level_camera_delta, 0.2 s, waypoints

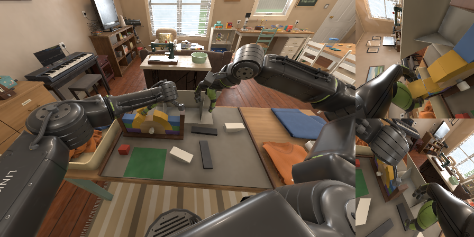R 111 310 392, 0 100 -1, -50 1 87, 63, tips 15 8 124, 24 85 126, 6 86 126, -10 40 66, -21 40 59. L -170 387 460, -70 71 -7, 9 -1 -100, 40, tips 15 -16 124, 24 -71 125, 6 -70 126, -10 -42 56, -22 -42 51. Base. Head -20 45. Camera 1386, 0 71 71, 100 0 0

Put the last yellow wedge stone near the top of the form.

R500500500500500500501t499499500i500500500m500500500l500501500 L507527515501515510485t501481496i499509498m499510497r500501501l500500500 B500500500
